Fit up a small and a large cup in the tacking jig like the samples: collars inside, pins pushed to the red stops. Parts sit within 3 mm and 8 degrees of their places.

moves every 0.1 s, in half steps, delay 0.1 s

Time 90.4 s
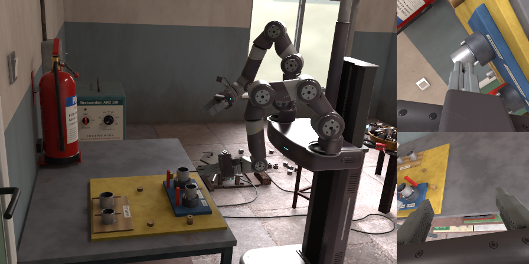C519 R516633706424552461464517592094e587541720 L510670622402520496517570431004e563590625

L496498499
L494498498
L493498496
L491498498
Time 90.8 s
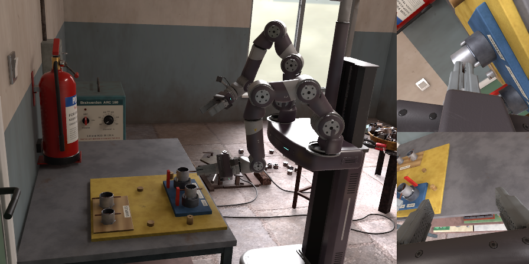C519 R516633706424552461464517592094e587541720 L508670621402520496517570431004e562590624

L491498498
L490498497
L491498495
L493498496
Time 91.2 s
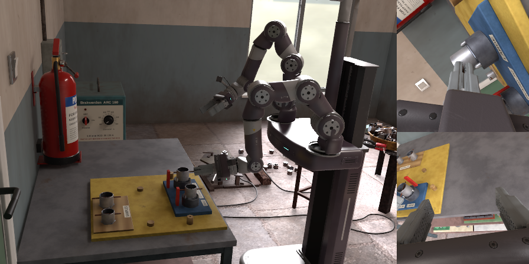C519 R516633706424552461464517592094e587541720 L506670621402520496517570431004e562590624

L493498499
L493498499
L494498498
L494498498
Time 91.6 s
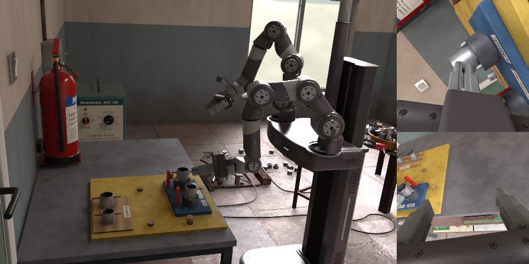C519 R516633706424552461464517592094e587541720 L504670620402520496517570431004e562590623

L494498498
L497498497
L498498499500500500510
hold
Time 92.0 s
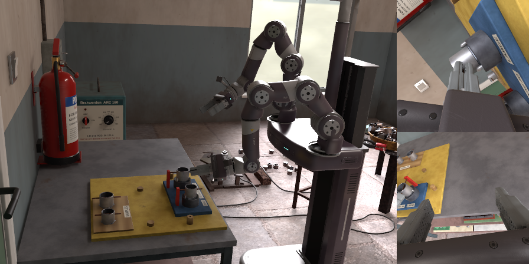C519 R516633706424552461464517592094e587541720 L502670620402520496517570431005e562590623

hold
L503498500
hold
hold
hold
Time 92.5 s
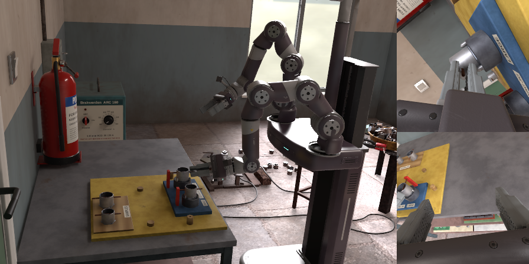C519 R516633706424552461464517592094e587541720 L502670620402520496517570431014e562590623

L519498503
L536498507500500500507
L539494509
L536488509502500501517
